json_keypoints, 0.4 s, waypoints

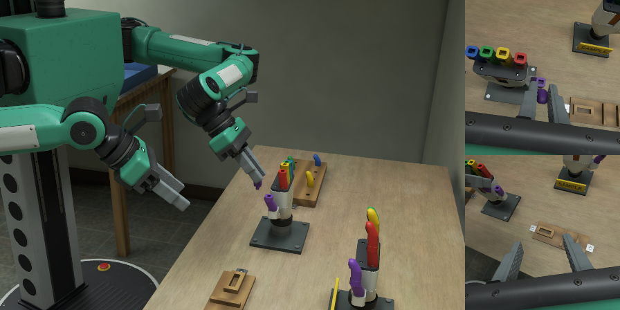R 662 -281 1007, 50 49 -71, 70 -71 0, 58. L 708 -63 970, 61 15 -78, 25 -97 0, 15. Base. Camera 1161 -931 1431, -47 79 -39, 86 51 1
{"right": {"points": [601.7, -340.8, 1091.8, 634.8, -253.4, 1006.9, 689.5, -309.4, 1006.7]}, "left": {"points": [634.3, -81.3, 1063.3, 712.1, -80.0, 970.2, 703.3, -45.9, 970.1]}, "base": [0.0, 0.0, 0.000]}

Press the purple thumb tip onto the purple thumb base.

{"right": {"points": [602.1, -340.2, 1091.8, 635.0, -252.9, 1006.8, 689.8, -308.9, 1006.6]}, "left": {"points": [657.6, -71.2, 1055.5, 734.2, -65.2, 962.8, 729.2, -45.9, 962.1]}, "base": [0.0, -0.1, 0.000]}
